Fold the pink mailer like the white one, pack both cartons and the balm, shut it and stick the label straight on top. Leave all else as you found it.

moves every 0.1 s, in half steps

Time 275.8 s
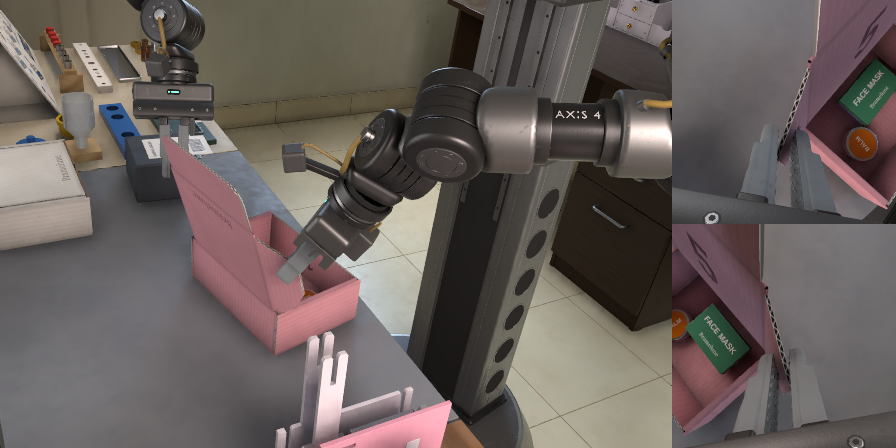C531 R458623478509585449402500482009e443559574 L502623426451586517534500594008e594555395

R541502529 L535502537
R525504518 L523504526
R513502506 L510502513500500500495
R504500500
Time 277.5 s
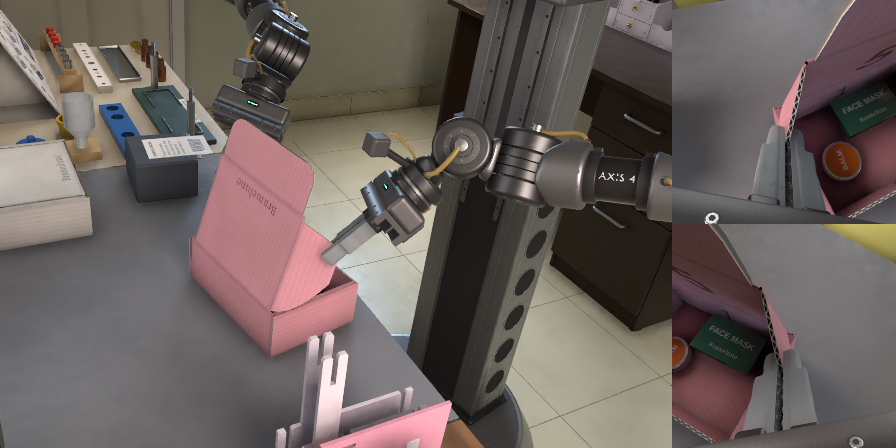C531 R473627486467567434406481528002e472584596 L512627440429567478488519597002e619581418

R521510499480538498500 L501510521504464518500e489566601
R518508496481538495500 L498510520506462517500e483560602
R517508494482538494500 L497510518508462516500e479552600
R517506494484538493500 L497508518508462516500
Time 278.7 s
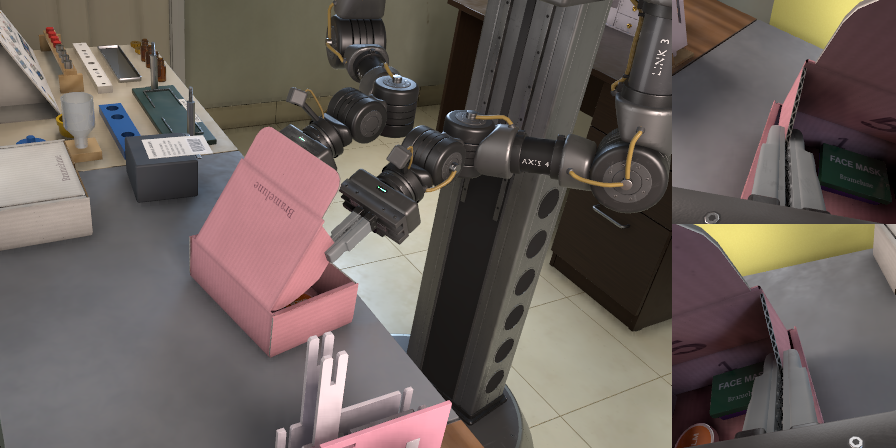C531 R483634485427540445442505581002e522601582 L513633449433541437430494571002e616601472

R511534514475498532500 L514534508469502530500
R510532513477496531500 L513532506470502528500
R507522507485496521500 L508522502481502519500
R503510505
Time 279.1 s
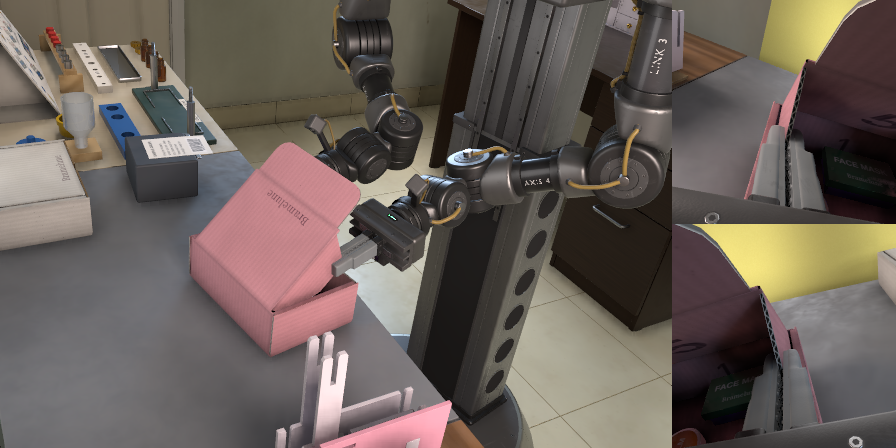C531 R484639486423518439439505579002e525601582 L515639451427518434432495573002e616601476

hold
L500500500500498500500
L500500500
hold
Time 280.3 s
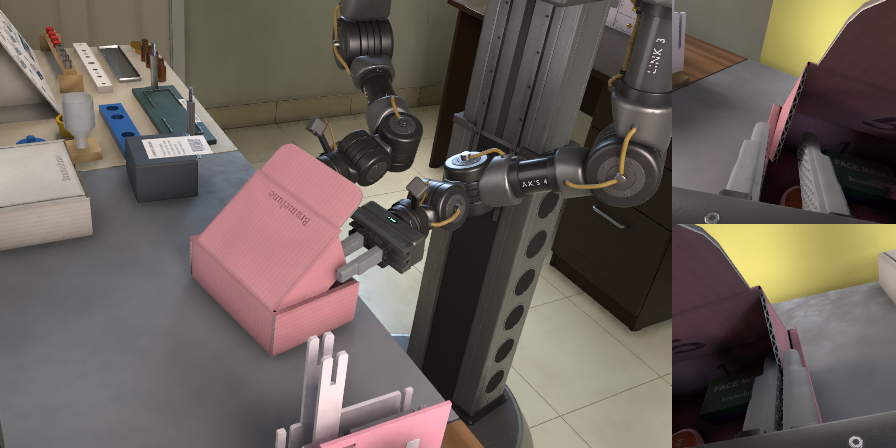C531 R484640487423516439439505579002e525601582 L515639451427516433432495573024e616601476

L563478539498506497500e574488513
L553470522494518487500e583484475
L534464498491528482500e577480430
L525464483491534477500
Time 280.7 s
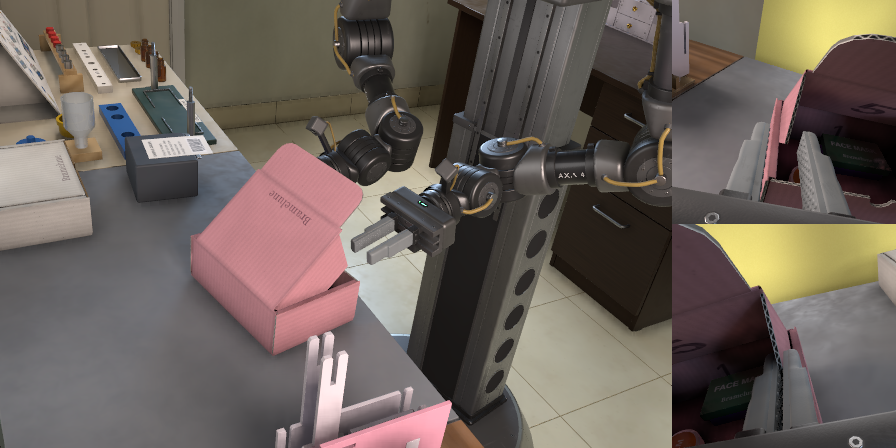C531 R485639487423516439439505579002e525601582 L525634456422519440439501579024e630598473

L525464475490536476500
L524462474490536476500
L523462476490536476500
L521462480490534476500
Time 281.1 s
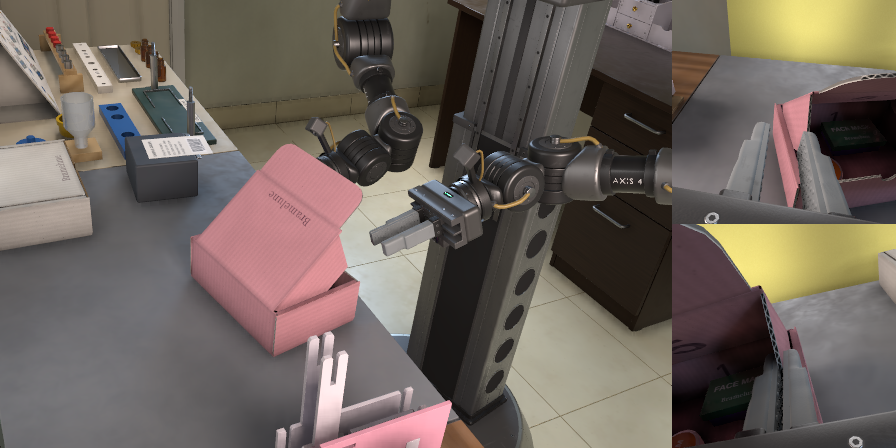C531 R484640487423516439439505579002e525601582 L530627451414530458461515591024e641591452

L514462484490534476540
L503462493490534476540
L493464500490536476540
L485462507492536475540
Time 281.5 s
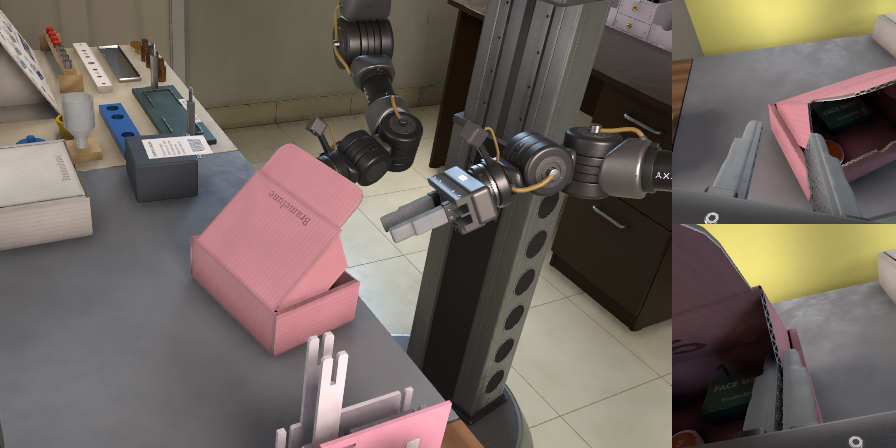C531 R484639487423516439439505579002e525601582 L531620449413542475485526596042e645582435

L482462509492536475528
L480462510492534475500
L477464509490534476500
L476464510491536477500
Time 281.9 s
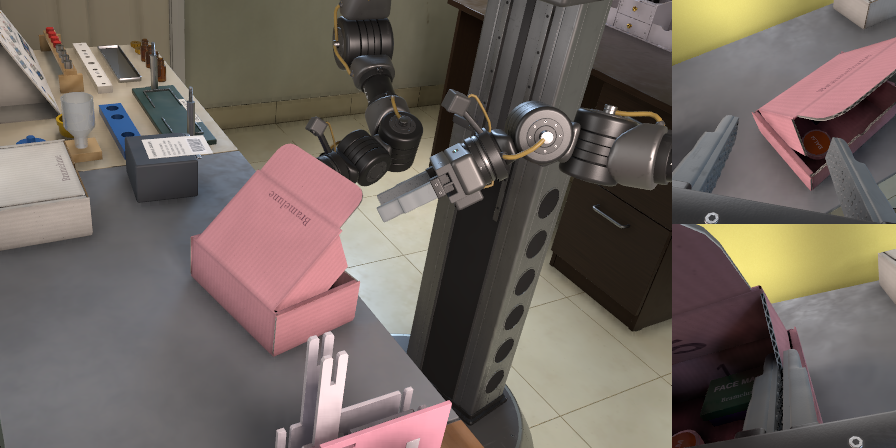C531 R484639487423516439439505579002e525601582 L528613451417555492512532594070e640575419

L474468511493536476500
L475474508492536475500
L467484511491534473500e364408393
L454498517491534473500e334412412
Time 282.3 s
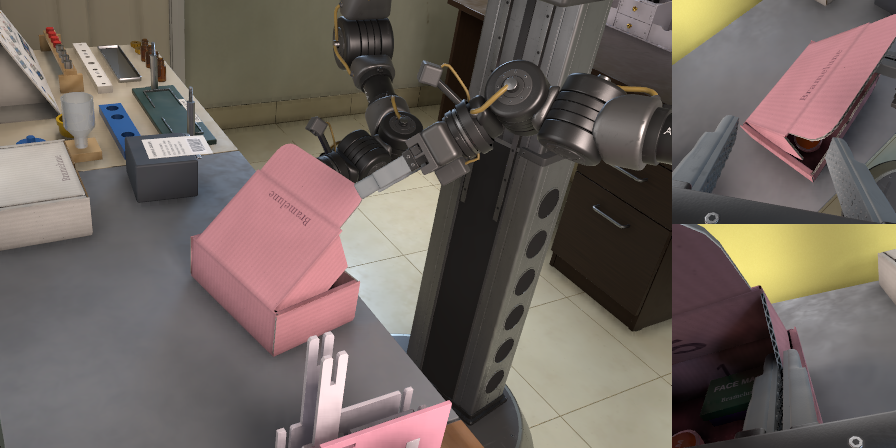C531 R485639487423516439439505579002e525601582 L523607453426567506538534586070e622561400

L436506522491536473500
L425514527492536472500
L417512532492536472500
L413514534492534472500
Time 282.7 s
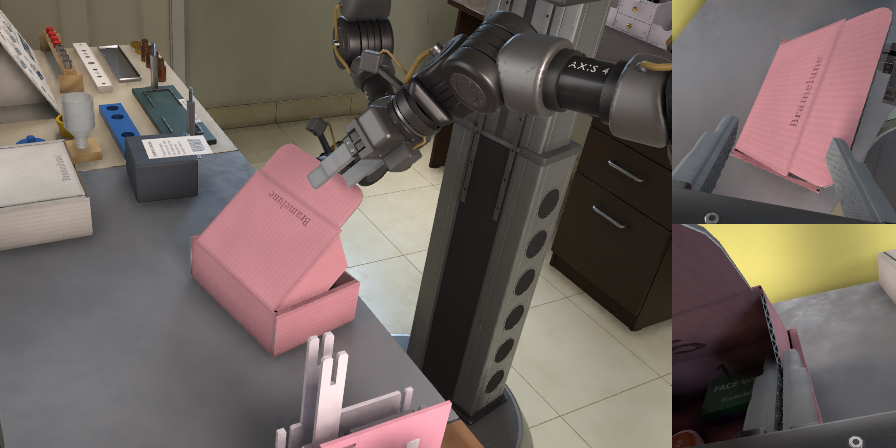C531 R484640487423516439439505579002e525601582 L510609458441579517562530572070e588548393

L431510528491528477500
L462506518
hold
L503500501
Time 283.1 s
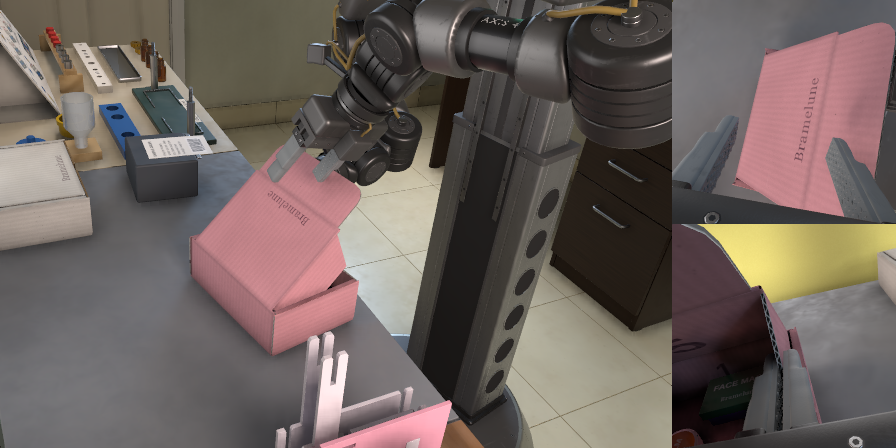C531 R484640487423516439439505579002e525601582 L500610462452585520574526562070e570543396

hold
hold
hold
hold
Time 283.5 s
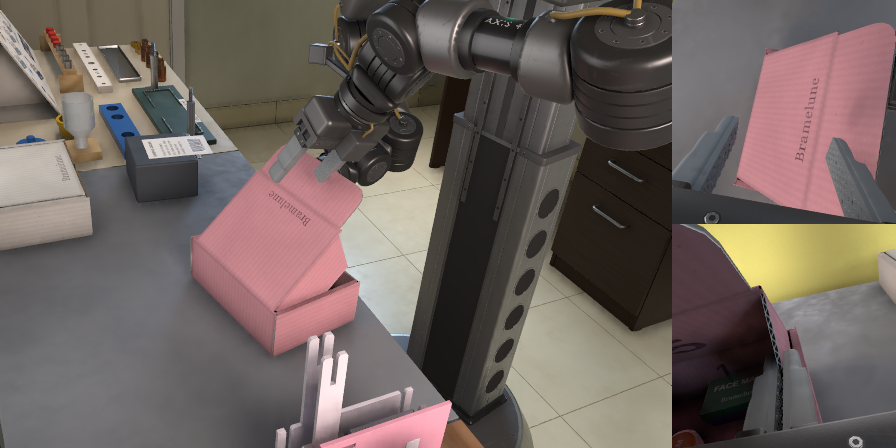C531 R485639487423516439439505579002e525601582 L501610461452585520573526563070e570543396

L499502503
hold
hold
hold
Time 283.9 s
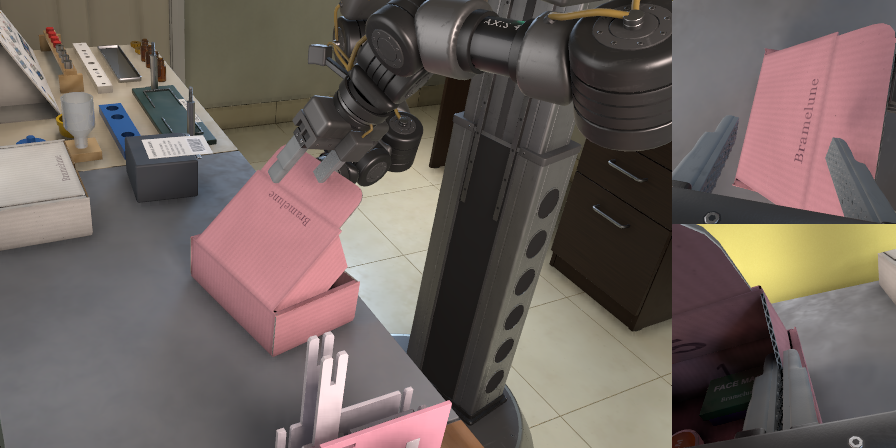C531 R484640487423516439439505579002e525601582 L500611462452585521573526563070e570543396

L501512513
L503524524502502499497
L511534529506502494500
L515536524510502489500
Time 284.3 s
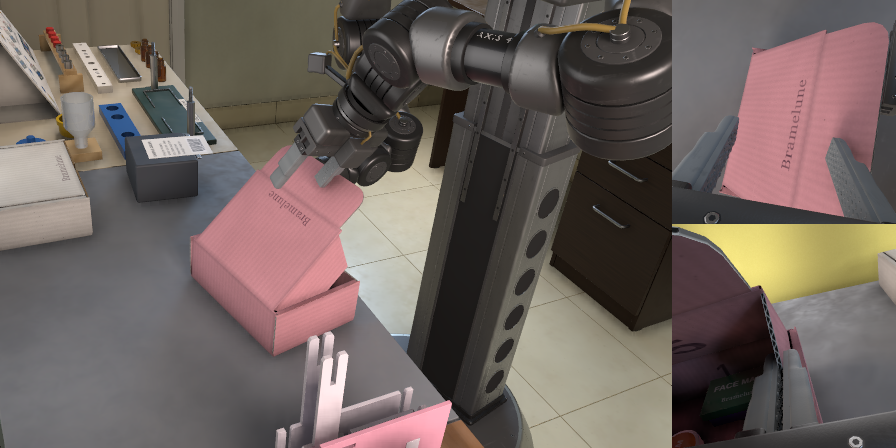C531 R484640487423516439439505579002e525601582 L502615465454586523575523562067e569546398

L518540517514500484492e498512508
L515544512513500483491
L510544505513500483500
L504544502513500483495
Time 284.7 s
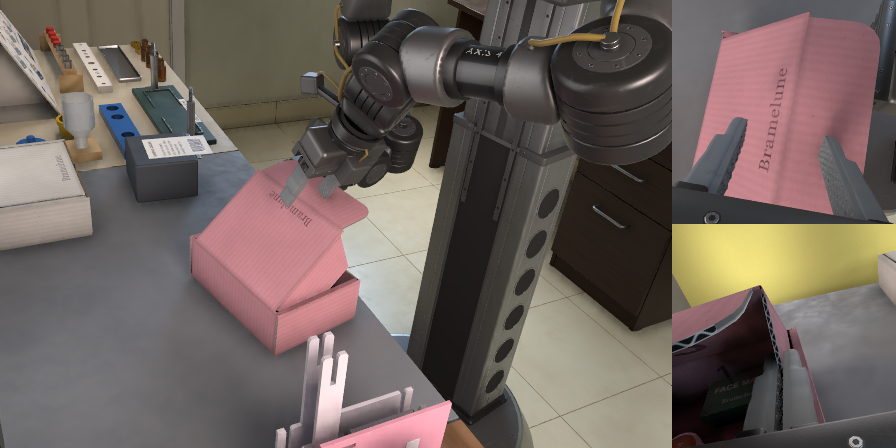C531 R484640487422515439439505579002e525601582 L504622468464588531577509564053e569548399

L500540500515500482500
L498536497513500483495
L498530497501500497500
L495520496488498515496
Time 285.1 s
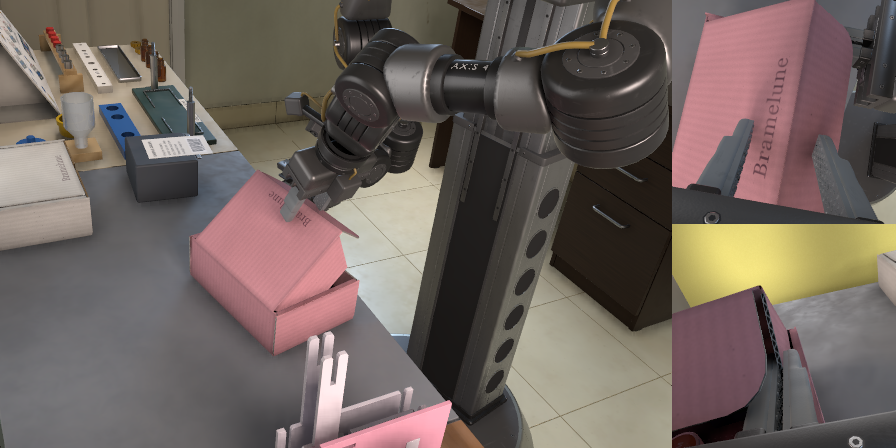C531 R484640487422515439439505579002e525601581 L504627468470588536577500564044e568550401

L497514495480498524500
L496512493478498525496
L494516494479500522500
L490518492483500518500
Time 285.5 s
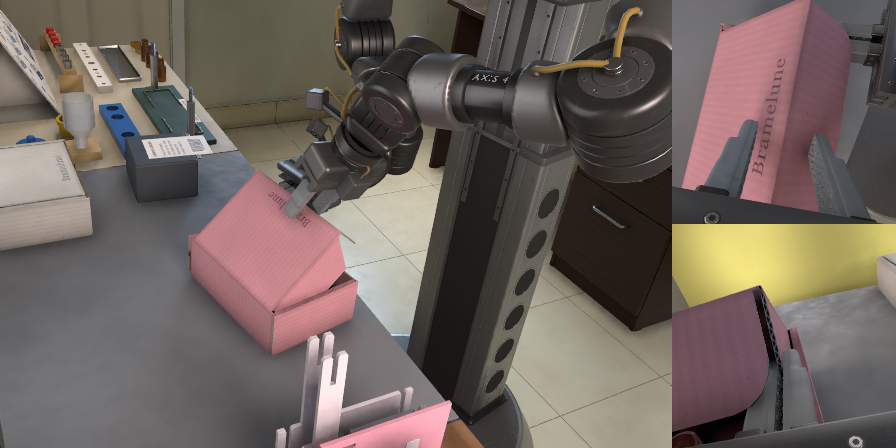C531 R484640487422514439439505579002e525601581 L504627468457586526576518563042e572553401

hold
L492518491495498503508
L493516493501498495500
L496514493509498488500
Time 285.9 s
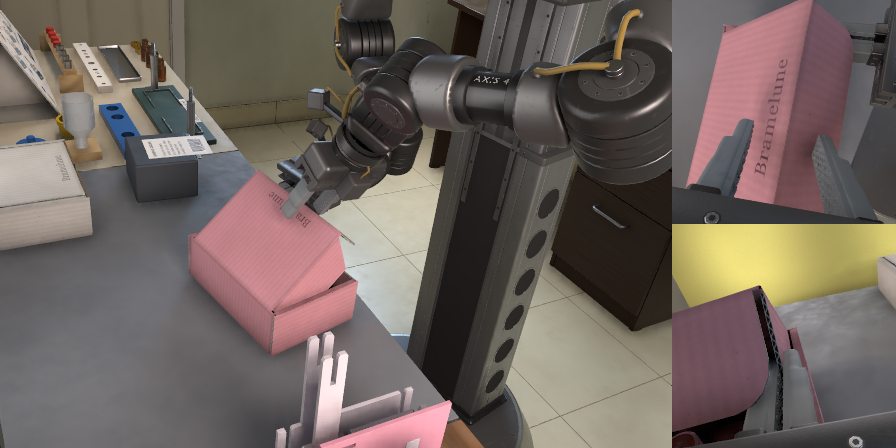C531 R484640487422514439439504579002e525601581 L503627467458587527576517563050e573554401

L499512498513498483500
L500506500513498483509
L503498501503500493500
L504490502491500508500
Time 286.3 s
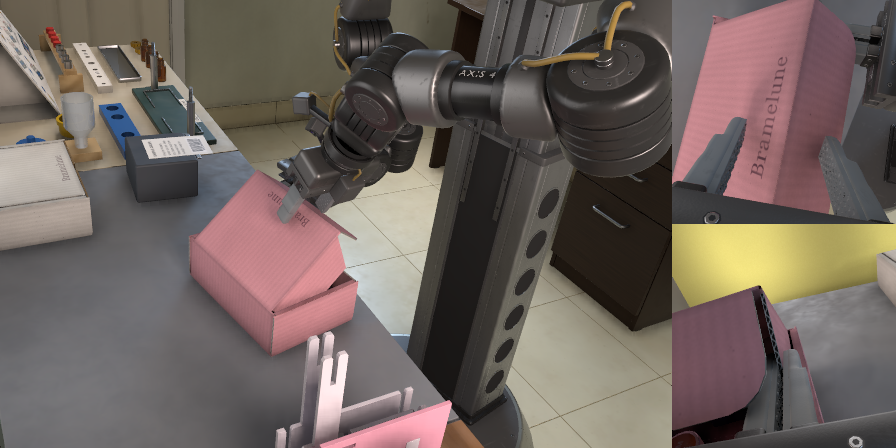C531 R484640487422516439439505579002e525601581 L504627467465588532577507564059e570552401

L505486504484500519500e510502496
L505484504482500520500
L505480504485500518500
R500500500500500500513 L505476504488500515500
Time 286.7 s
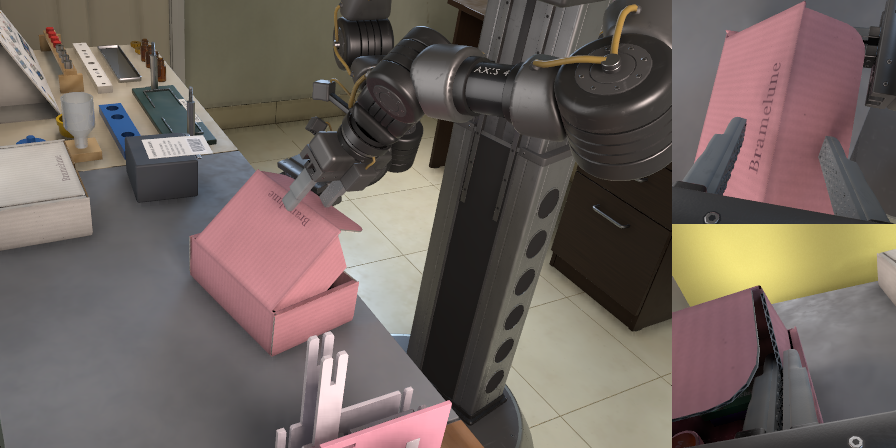C531 R484640487422516439439505579002e525601582 L505624468455586523575522563059e572553400

hold
L500492500
L500498500
R506500506
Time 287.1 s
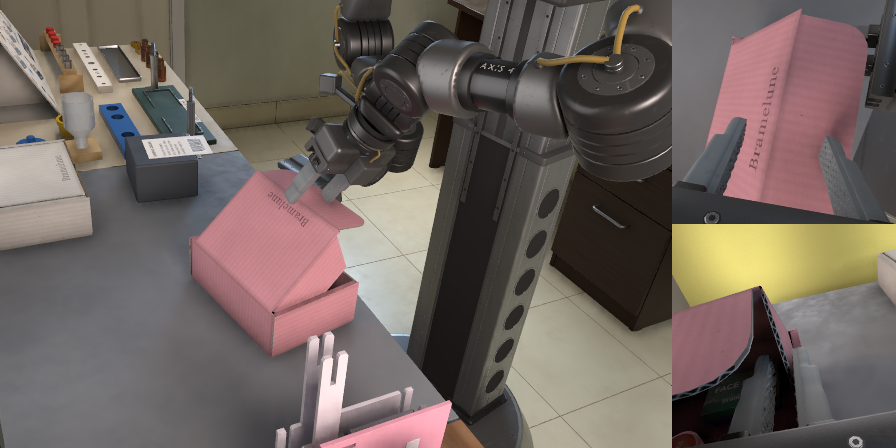C531 R484639487422516439439505579015e525601582 L505622469453585521574526562059e572553400

R533494527 L500500500
R559488551e546490552
R561486561502496496500e536486570
R536486555505490492500e502486576
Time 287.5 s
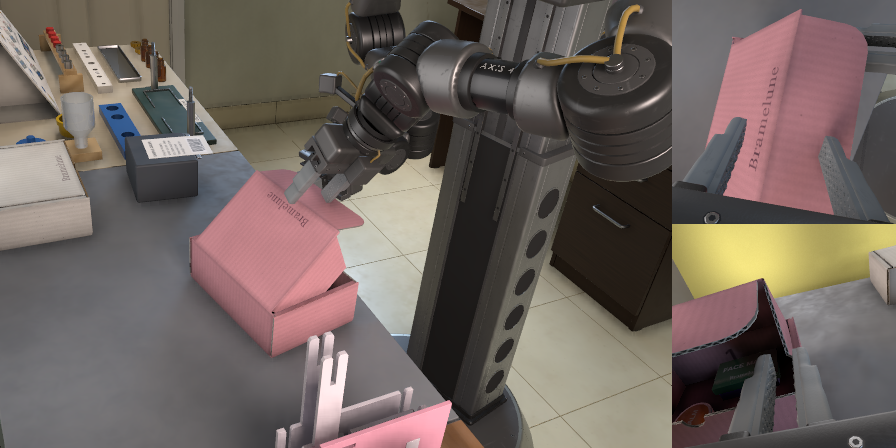C531 R494637496424518438438505578015e531600590 L505622469453585521574526562059e572552400

R498488543511482484500
R471490534514476477500
R457490529517474473500
R457490526517472473515
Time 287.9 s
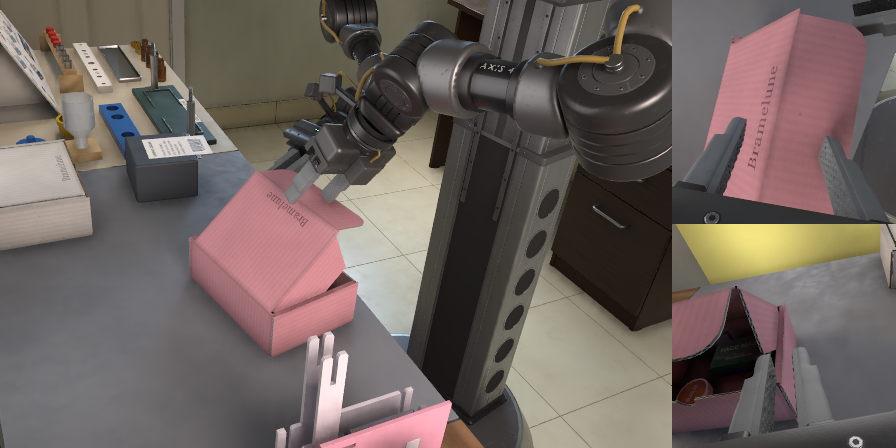C531 R490636502435532431429508570015e518596606 L505622469453585521574525562059e572552400

R457494514517472473500
R458498500516474469500
R451502478514478466500
R448504464513480464500
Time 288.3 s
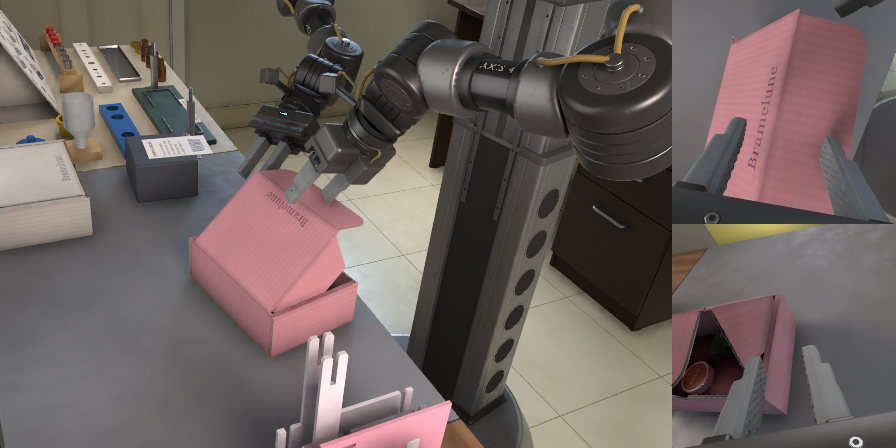C531 R481635501459552426420518557030e496589614 L505622469453585521574526562059e572552400

R444506455513482464500
R442506451515482463540
R442506451515484463540e368440449
R446508451516484462536
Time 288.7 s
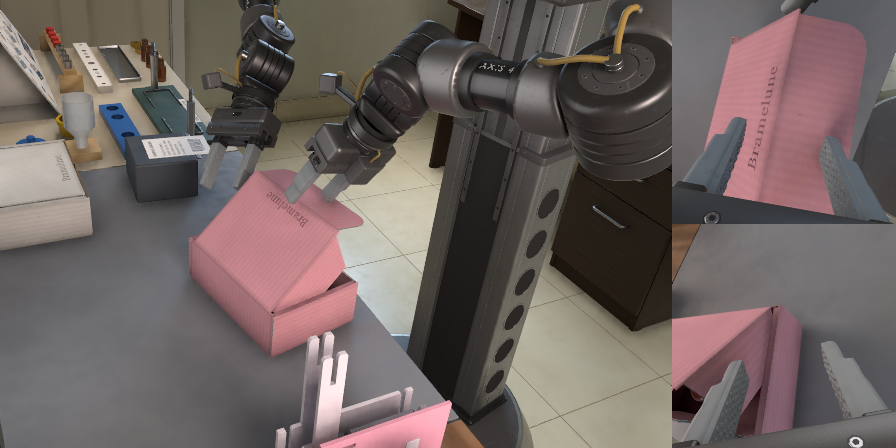C531 R470636492480566428420532551066e471580607 L505622469453585521574526562059e572552400

R452512445521490461500
R459516436526496463500
R464518426529500466500
R468520421531500467500
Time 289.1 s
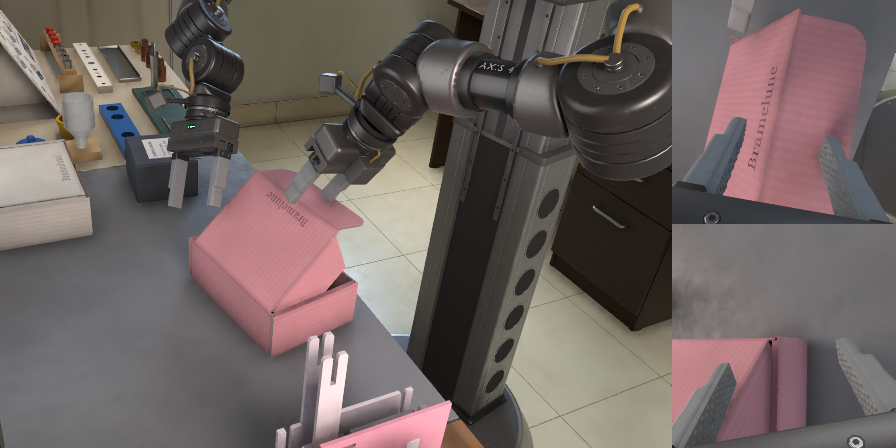C531 R462639480499579439427541555080e457574589 L505622469453585521574526562059e572552400

R475522421532500469500
R487520426532502469500
R513526429535502474500
R535532431539502479500
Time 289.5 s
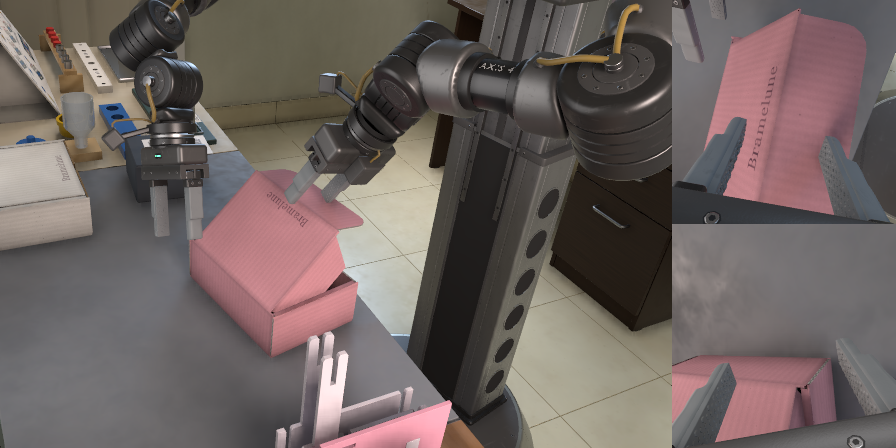C531 R461644466515589458436541565080e453571560 L505622469453586521574525562059e572552400

R554538434541500482500
R559538436538502486500
R562534444527502491500
R558530453
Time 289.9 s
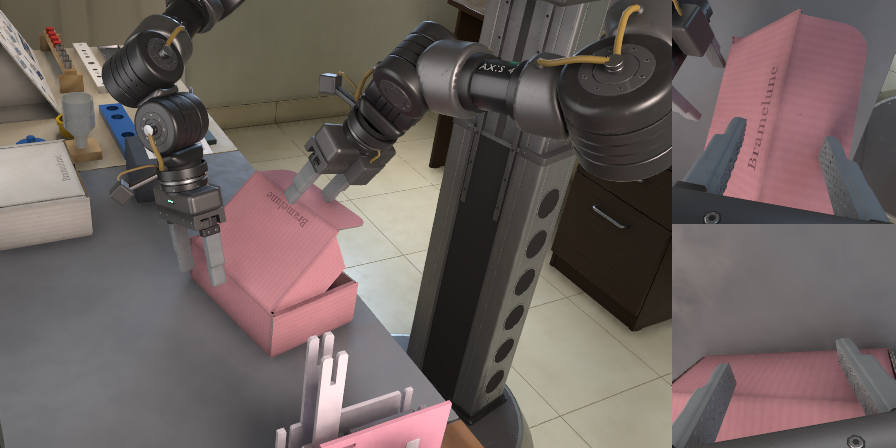C531 R472651454523595477440532573080e463565529 L505622468453585522574525562059e572552400

R536520475504500500500
R515508491
hold
hold
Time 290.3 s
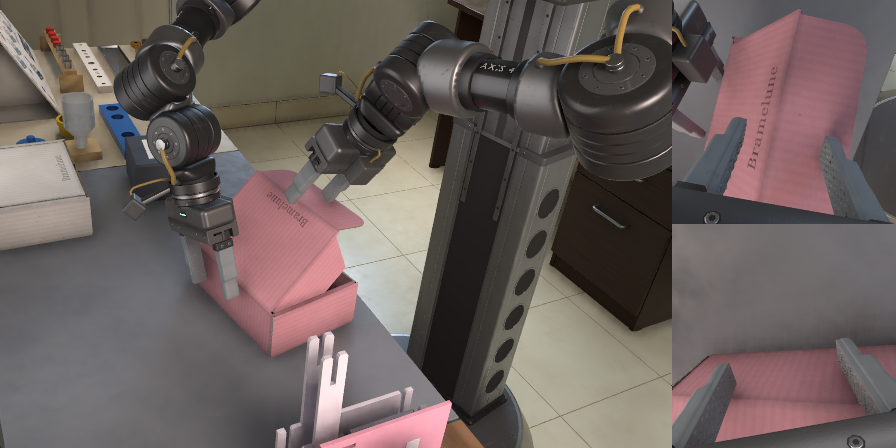C531 R476652451523595478440531573080e468565523 L505622469453585521574526562059e572552400

hold
hold
hold
L502502499
hold
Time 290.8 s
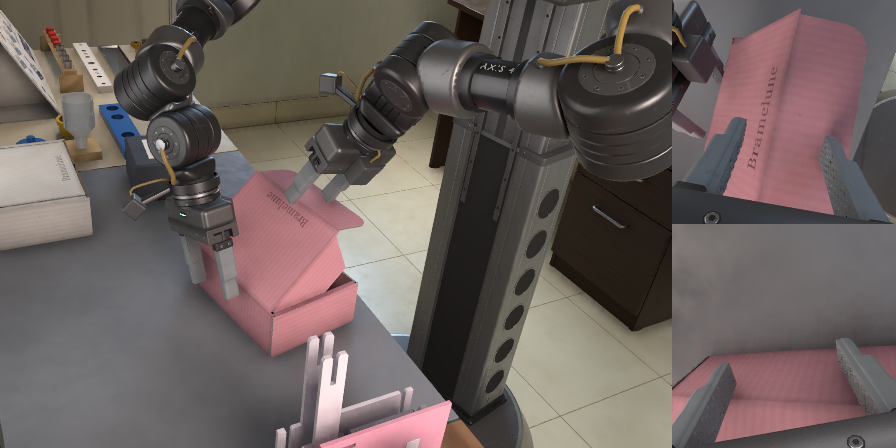C531 R475652451522595478440531573080e468565524 L505622468453585521574526562059e572552400

hold
hold
R506500506500502500500
R510500513 L500502500498500501500
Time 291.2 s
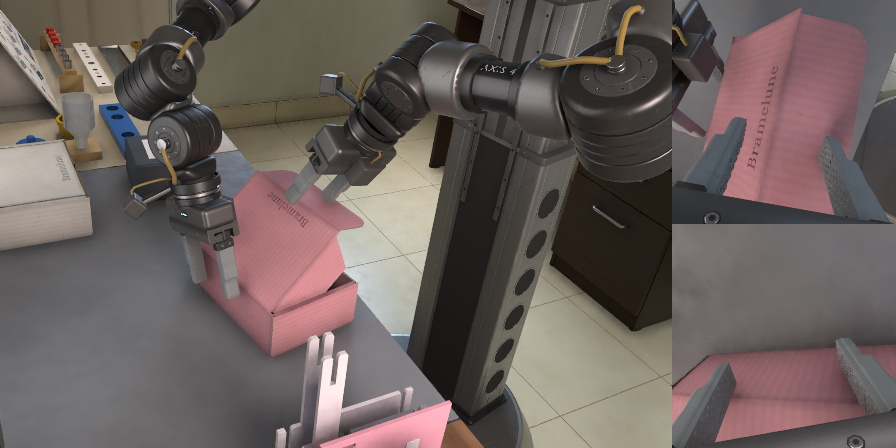C531 R476652452522595478440531574080e468566524 L505622468453585522574525562059e573553400

L500510500498502504500
R503500505500502500500 L501520502494504509500
L499528498489502513500
L495528496485500518500
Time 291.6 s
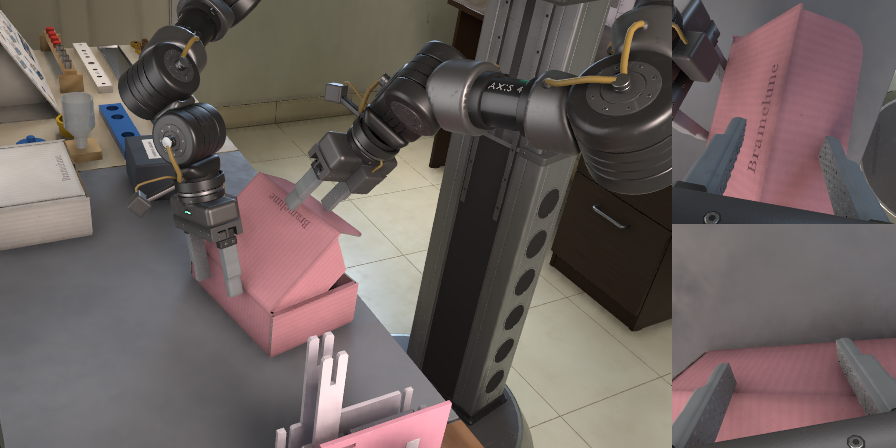C531 R477652453522595478441531574080e467567526 L505626469448583518573533560059e576556401

R501500502 L491526494482500520500
L489522493480500524500
L487520489479500527500
L485516488479498527481
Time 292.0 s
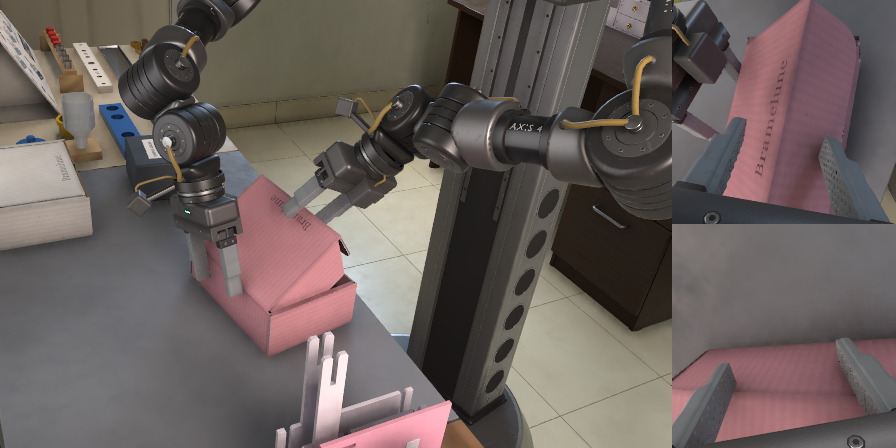C531 R477652453522595477441531574080e467567527 L504630468438577510568548555059e584565404

L491514489489498513500
L497512495502498496500
L498510497512500485500e475480490
L500512500511500484500
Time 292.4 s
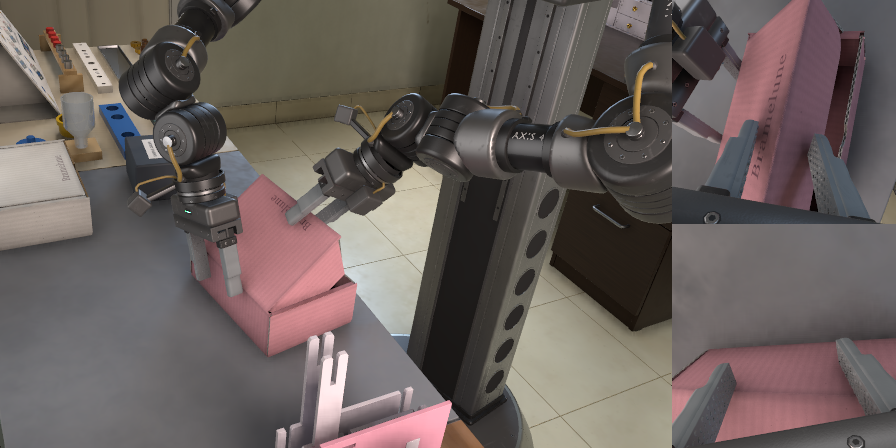C531 R477652453522595477441531575080e467567527 L503632467437577510568548555041e586566405

L504518502501500497500
L506528506490498511500
L511534507485498518500
L510532505487498517500
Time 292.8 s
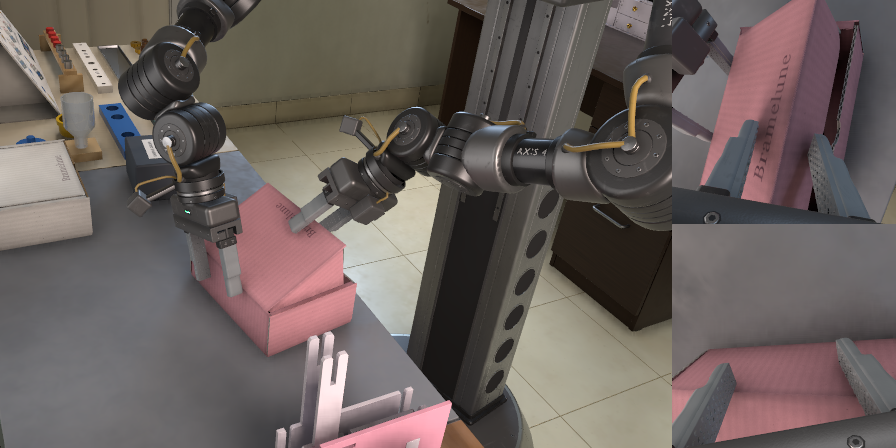C531 R477652453522595477441531575080e467567527 L505637468433574506565555553041e588570408

L509526504492500510500
L505520504498500501513
L503510505508500490500
L503506505516500481500
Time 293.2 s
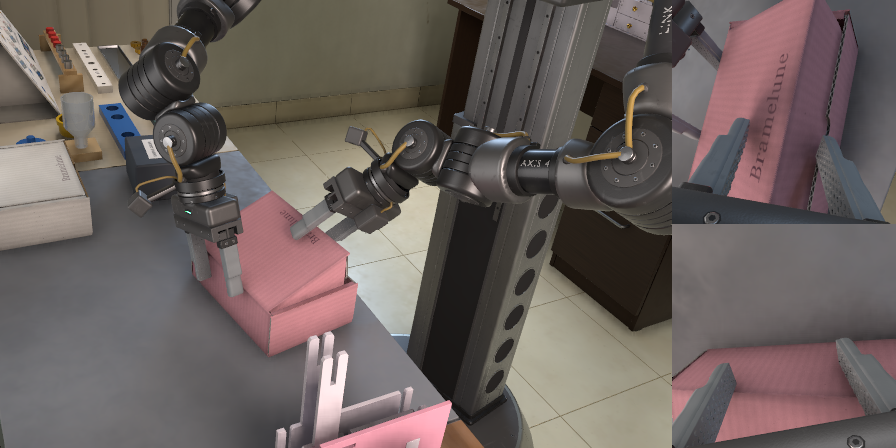C531 R477653453522595478441531574080e467567527 L506640469434575507566554553054e590573410

L506500506520500476500
L509502506521500473510
L513512511518500475500
L513518511515500482500
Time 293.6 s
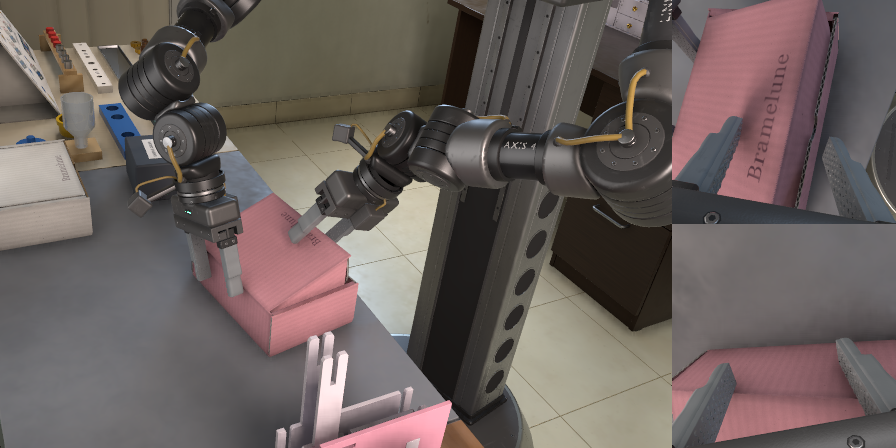C531 R477653453522595478441531574080e467567527 L508641471446583516572536559065e585569407

L512518509509500488500
hold
hold
hold
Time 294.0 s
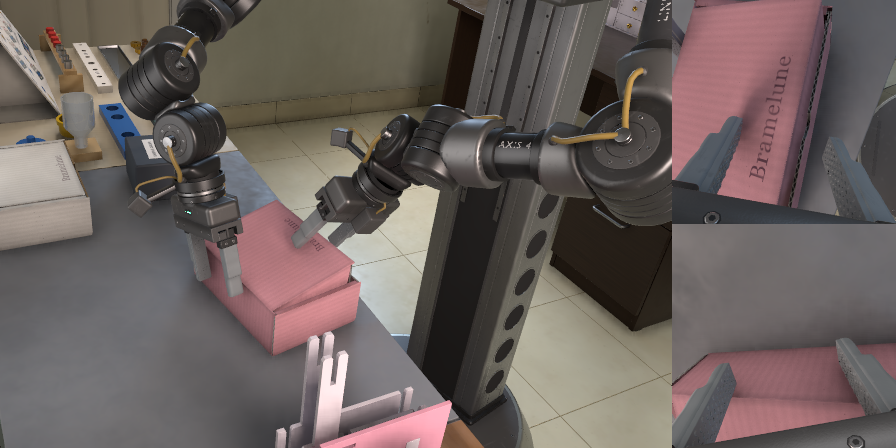C531 R477652453522595478441531574080e467567527 L509643471449584519574531560065e584569408

L507512503500502500500e500500500
R498496501498500501460 L511524507
R484472508487500506460e466506551 L511530507
R469444522473502514460 L507526503
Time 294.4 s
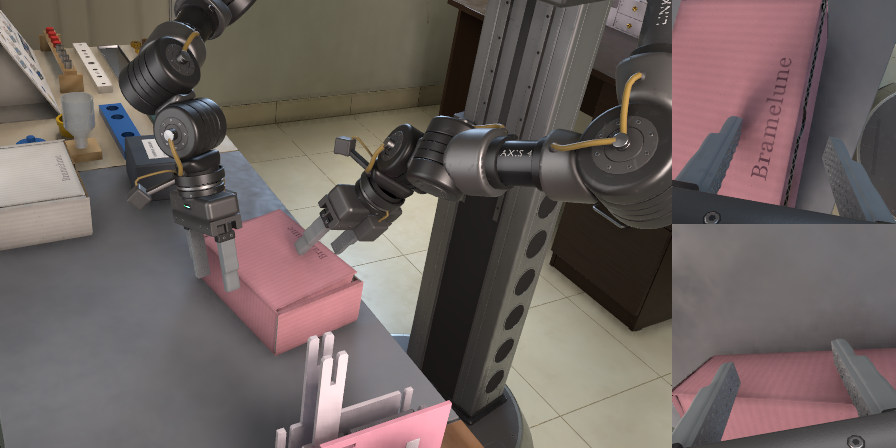C531 R475649454520594473440533573066e465568529 L510647472449584519574532559065e585570408

R458426547468500520460 L501518502
R460422569467500523465 L501514502
R465430580469502522500
R475444581469506519500 L500500500502500499460
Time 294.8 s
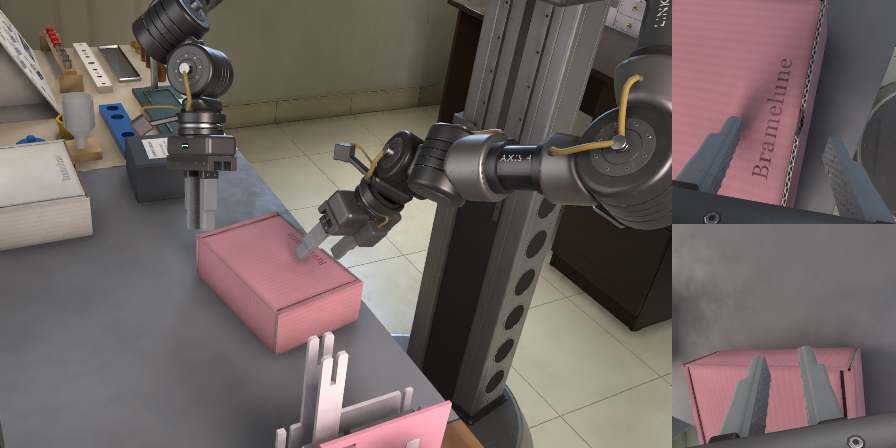C531 R468635466506588453436539566024e454571557 L510649472449584519574532559065e586571409

R485462575470516512500 L497470495501500497460
R492476568470524504500 L494438487500500496460
R497486565471528499500 L494424466497498495460
R500490566470530497500e539514629 L495432447495498491463e473438460
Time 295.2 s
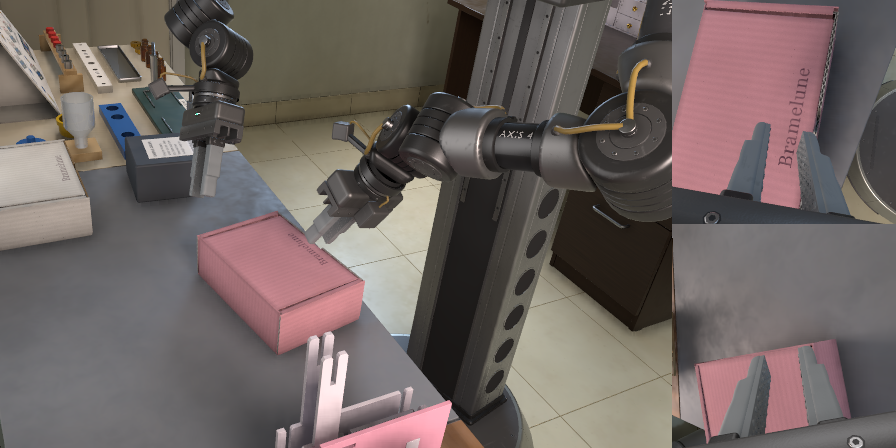C531 R466631479495578438444550566024e456574583 L510638468451585518574530560016e583566406

R500492566470530497500 L496442428494496490500
R498492567468530498500 L497446415493496488500
R497494568468530498500 L500452404493496488500
R495494569470532497500 L500458404493498488500
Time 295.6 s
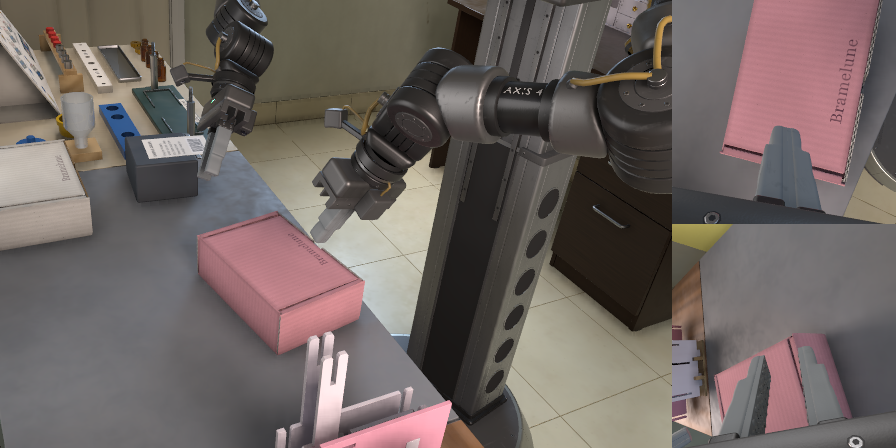C531 R466629492484565425458564565024e465576606 L509628452457589513575528560000e581553397

R495496569470532497500 L500474434496498490500
R496498570470530497500 L500488469
R496500570470530497500
R495502573470530497500
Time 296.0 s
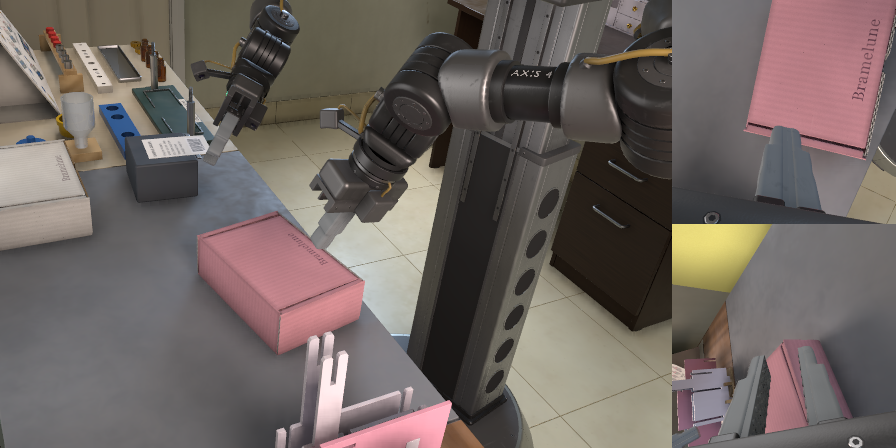C531 R466628505470550419473577558024e478577621 L510626446460591512576526560000e581548394

R495504576470532497500
R497504575470532497500
R498506574471530494500e559500539
R498508574471530494500e557500531
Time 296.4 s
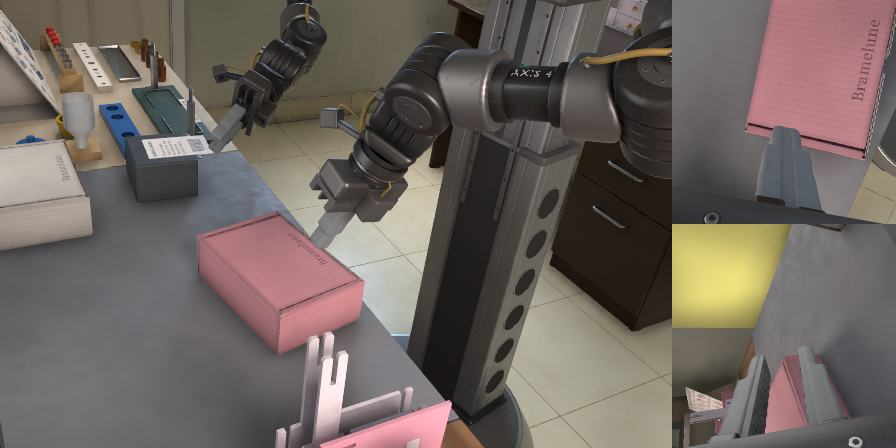C531 R465629519455536418486588546024e490576631 L510626446460591512576526560000e581548394

R498510577471530494500
R498510577469530495500
R497514579469530495500
R497516579471530494500
